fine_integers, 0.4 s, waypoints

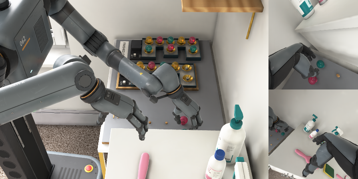R 450 -241 1161, -1 -1 -100, 100 1 -1, 96, tips 17 -13 122, 29 106 123, 6 107 125, -18 107 121. L 635 19 861, 1 0 -100, -91 40 -1, 39, tips 16 -19 123, 26 -74 125, 6 -74 124, -13 -40 67. Camera 586 -766 1850, -13 68 -72, 99 15 -3
44995,-24093,116132,-22138,-22256,225,9600,1685,-1272,12193,2907,10604,12347,560,10708,12459,-1798,10687,12105,63488,1865,86083,-17074,26206,-85,3877,1642,-1909,12308,2604,-7449,12469,560,-7422,12409,-1311,-4026,6658

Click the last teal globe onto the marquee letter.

44988,-24061,116140,-22130,-22264,226,9600,1682,-1267,12195,2905,10593,12351,560,10697,12462,-1797,10676,12109,63416,1530,85380,-17037,26274,-70,4005,1647,-1711,12309,2595,-7604,12468,560,-7625,12407,-1329,-4018,6596
